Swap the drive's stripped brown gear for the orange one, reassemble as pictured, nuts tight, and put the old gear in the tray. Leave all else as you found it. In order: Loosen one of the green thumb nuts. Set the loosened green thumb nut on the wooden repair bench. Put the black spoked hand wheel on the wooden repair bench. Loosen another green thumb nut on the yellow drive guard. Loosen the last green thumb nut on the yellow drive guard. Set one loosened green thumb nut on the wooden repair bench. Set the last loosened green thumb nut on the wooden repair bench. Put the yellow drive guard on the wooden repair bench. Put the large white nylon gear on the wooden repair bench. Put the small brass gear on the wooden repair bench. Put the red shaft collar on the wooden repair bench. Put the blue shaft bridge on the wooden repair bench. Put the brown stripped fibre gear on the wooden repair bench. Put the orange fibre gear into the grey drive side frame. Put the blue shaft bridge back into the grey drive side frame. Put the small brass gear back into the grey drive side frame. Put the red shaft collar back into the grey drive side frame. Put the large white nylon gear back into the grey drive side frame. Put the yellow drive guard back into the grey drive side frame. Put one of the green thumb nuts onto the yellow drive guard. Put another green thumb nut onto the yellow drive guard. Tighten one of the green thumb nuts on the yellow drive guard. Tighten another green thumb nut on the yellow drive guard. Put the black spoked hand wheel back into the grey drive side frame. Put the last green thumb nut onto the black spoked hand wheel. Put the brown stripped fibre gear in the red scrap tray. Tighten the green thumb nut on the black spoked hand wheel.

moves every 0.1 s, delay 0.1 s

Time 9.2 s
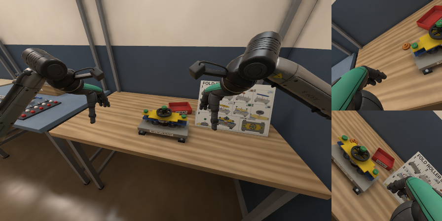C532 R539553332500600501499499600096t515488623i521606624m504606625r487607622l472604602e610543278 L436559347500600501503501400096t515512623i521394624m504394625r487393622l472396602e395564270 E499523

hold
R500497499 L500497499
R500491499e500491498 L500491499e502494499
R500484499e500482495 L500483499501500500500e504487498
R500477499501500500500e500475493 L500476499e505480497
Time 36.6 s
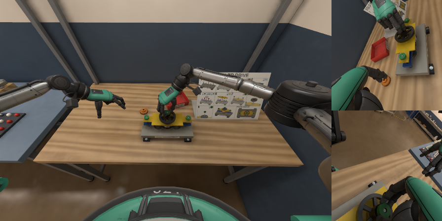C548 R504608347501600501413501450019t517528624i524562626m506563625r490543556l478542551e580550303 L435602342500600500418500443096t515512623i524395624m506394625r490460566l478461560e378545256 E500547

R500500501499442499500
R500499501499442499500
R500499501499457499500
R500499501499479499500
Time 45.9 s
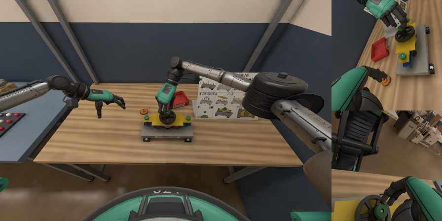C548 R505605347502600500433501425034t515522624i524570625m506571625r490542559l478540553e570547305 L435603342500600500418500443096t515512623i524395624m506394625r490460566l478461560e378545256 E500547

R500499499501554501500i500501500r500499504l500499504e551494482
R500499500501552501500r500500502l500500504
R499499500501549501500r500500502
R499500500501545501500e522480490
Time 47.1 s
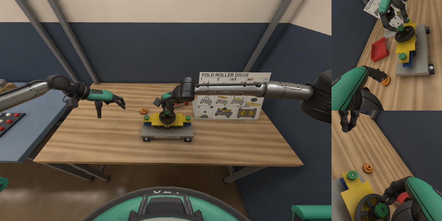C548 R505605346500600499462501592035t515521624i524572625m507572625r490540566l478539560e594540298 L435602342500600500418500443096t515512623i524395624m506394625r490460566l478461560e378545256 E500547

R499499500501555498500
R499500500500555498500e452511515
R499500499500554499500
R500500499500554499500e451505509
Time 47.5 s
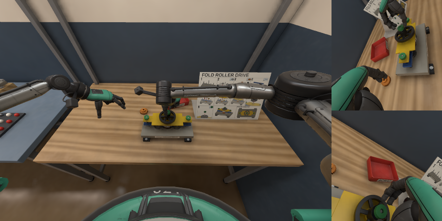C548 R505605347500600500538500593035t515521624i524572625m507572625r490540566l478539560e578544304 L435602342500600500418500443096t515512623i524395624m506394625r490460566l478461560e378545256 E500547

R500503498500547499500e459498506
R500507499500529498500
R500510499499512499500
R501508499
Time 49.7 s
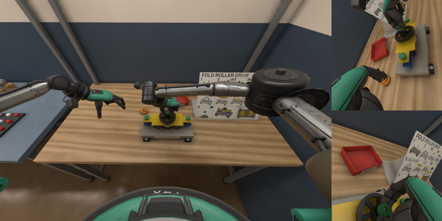C548 R504608347501600500562500579020t515529624i523565625m506563625r490540562l479539556e569543306 L435603342500600500418500443096t515512623i524395624m506394625r490460566l478461560e378545256 E500547

R500500500499442501500t500516495i499493498m500493497r500500497l500500498e547485486
R500500500499443501500t500517495m500492497l500500498
R501500499499444501500i499493498r500501498l500501498
R501501499499447501500t500516495r500501498l500501498e526486487
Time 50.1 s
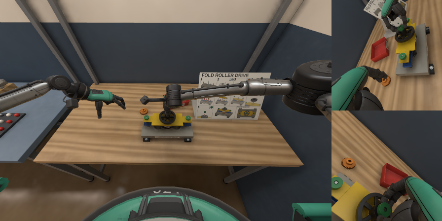C548 R504608346502600499484501599020t516529624i523564625m506563625r490540559l479540554e588537301 L435603342500600500418500443096t515512623i524395624m506394625r490460566l478461560e378545256 E500547

R501500499499454501500e515481492
R501500499499462501500
R500501500499465501500t499515495m500491496r499501499l500501499
R500500500499466501500
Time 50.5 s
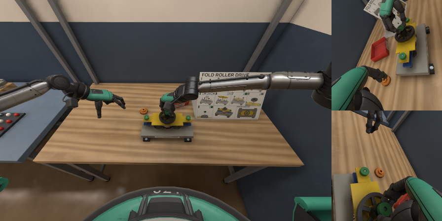C548 R505607346502600500426501567019t516530624i524565625m506564625r490541557l478540552e595531297 L435602342500600500418500443096t515512623i524395624m506394625r490460566l478461560e378545256 E500547

R500500500499467501500
R500500500499467501500r500502499e497529501
R500500499499461500500e492541501
R500500499499453500500
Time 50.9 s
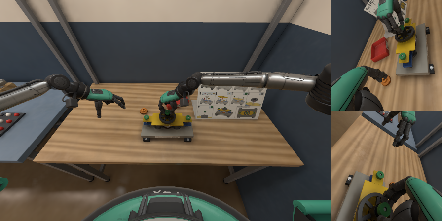C548 R504607347501600500403501525020t515529624i524564625m506563625r490542556l478541551e594537298 L435602342500600500418500443096t515512623i524395624m506394625r490460566l478461560e378545256 E500547

R500501499499447501500
R500500499499444501500
R500500499500442500500
R500500499500442500500e437497515
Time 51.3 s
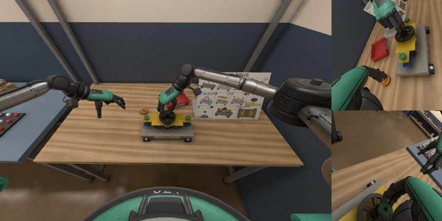C548 R504608346500600500411500454020t514529624i524564625m506564625r490543556l478541551e581548302 L435603342500600500418500443096t515512623i524395624m506394625r490460566l478461560e378545256 E500547

R500500499500442499500
R501499499500442499500
R501499499500453499500
R500498499500474498500
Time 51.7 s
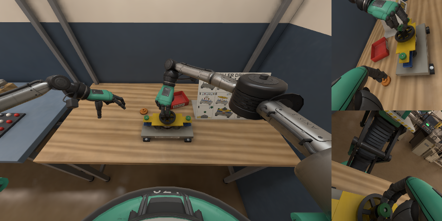C548 R504608346499600500474499403020t514528624i524563625m506563625r490543556l478541551e555547306 L435603342500600500418500443096t515512623i524395624m506394625r490460566l478461560e378545256 E500547

R501499500
hold
hold
R501499500501501499500t501510498i499497499m500496499
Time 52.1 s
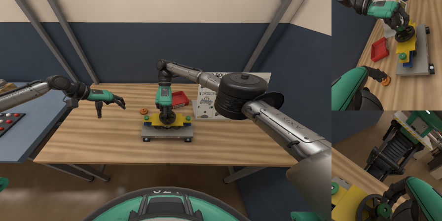C548 R504608346500600499497499400020t514528624i524563625m506562625r490543556l478541551e547547306 L435603342500600500418500443096t515512623i524395624m506394625r490460566l478461560e378545256 E500547

R501498500501502499500t500501500i500499500m500499500
R501496500501505499500t500499500i500501500m500501500
R501493500501508499500t500499500i500502500m500502500
R501491500501512500500t500499500i500503500m500502500
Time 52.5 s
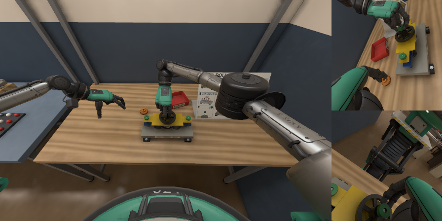C548 R504608346500600499494499400022t514526625i524564625m506563625r490543556l478541551e548547306 L435603342500600500418500443096t515512623i524395624m506394625r490460566l478461560e378545256 E500547

R501492500501519500500t500498500i500503500m500503500e523495504
R500496501501533500500t501495500i500506500m500506500r500499502l500499502
R501499501501546499500t501497500m500506500r500498506l501497503
R501500500501553500500r500499504l501498505e560505493
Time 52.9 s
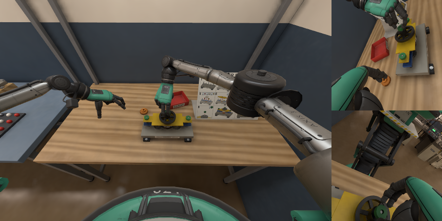C548 R504605346501600500465500406028t514524624i524567625m506567625r490543556l478541551e558545307 L435603342500600500418500443096t515512623i524395624m506394625r490460566l478461560e378545256 E500547

R501500500501554501500i500502500m501502500r500497505l500499503
R501500499501554501500r500498504l500500502e557498484
R501499500501554501500l500500502
R500499500501552501500m500501500r500500502
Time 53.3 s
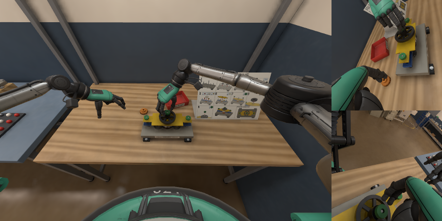C548 R504605346502600500410502456034t515522624i524571625m506571625r490540562l478539556e582546302 L435603342500600500418500443096t515512623i524395624m506394625r490460566l478461560e378545256 E500547

R500500500501549501500r500500502l501500502e533484485
R500500500501545501500
R500499499501541501500r500501501l501500502
R500499499501539500500r500501501e506489497
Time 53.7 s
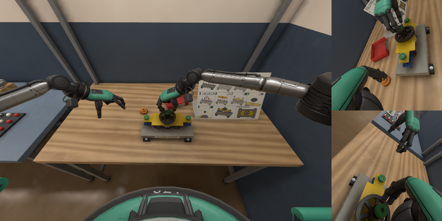C548 R505604347501600500403501526035t515522624i524572625m506572625r490539565l479539558e596540297 L435602342500600500418500443096t515512623i524395624m506394625r490460566l478461560e378545256 E500547

R499499499500540500500
R499500500500541500500
R499500500501543500500
R500500501501548499500
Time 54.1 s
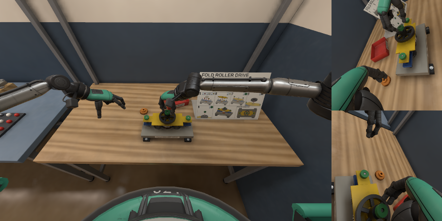C548 R504604346501600499433501574035t515522624i524572625m506572625r490540566l479539559e597538296 L435602342500600500418500443096t515512623i524395624m506394625r490460566l478461560e378545256 E500547

R499499501501553499500e471509515
R499499500501555499500
R499499500501555499500e456509517
R500500500501554498500
